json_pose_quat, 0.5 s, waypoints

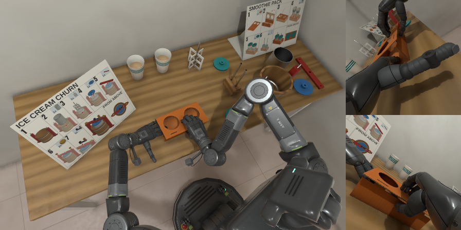R 486 -49 67, 57 -12 -81, 80 -16 58, 36, tips 15 21 124, 21 72 125, 4 72 125, -12 70 122, -27 72 109. L 546 99 -18, -1 -24 -97, 8 97 -24, 96, tips 123 -11 37, 23 -128 112, 4 -136 116, -14 -126 113, -38 -123 85. Base. Camera 286 268 949, 29 -31 -90, -62 -78 8
{"right": {"position": [0.486, -0.049, 0.067], "rotation": [0.239, 0.736, 0.604, 0.191], "gripper": 0.036, "thumb": [0.015, 0.021, 0.124], "index": [0.021, 0.072, 0.125], "middle": [0.004, 0.072, 0.125], "ring": [-0.012, 0.070, 0.122], "little": [-0.027, 0.072, 0.109]}, "left": {"position": [0.546, 0.099, -0.018], "rotation": [0.001, 0.040, 0.992, -0.122], "gripper": 0.096, "thumb": [0.123, -0.011, 0.037], "index": [0.023, -0.128, 0.112], "middle": [0.004, -0.136, 0.116], "ring": [-0.014, -0.126, 0.113], "little": [-0.038, -0.123, 0.085]}, "base": [0.000, 0.000, 0.000]}

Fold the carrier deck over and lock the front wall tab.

{"right": {"position": [0.485, -0.049, 0.061], "rotation": [0.270, 0.725, 0.594, 0.221], "gripper": 0.016, "thumb": [0.016, 0.028, 0.123], "index": [0.021, 0.068, 0.125], "middle": [0.004, 0.069, 0.125], "ring": [-0.012, 0.067, 0.122], "little": [-0.027, 0.068, 0.109]}, "left": {"position": [0.546, 0.102, -0.027], "rotation": [-0.004, 0.041, 0.994, -0.102], "gripper": 0.091, "thumb": [0.124, -0.011, 0.037], "index": [0.026, -0.134, 0.107], "middle": [0.005, -0.124, 0.123], "ring": [-0.015, -0.124, 0.114]}}
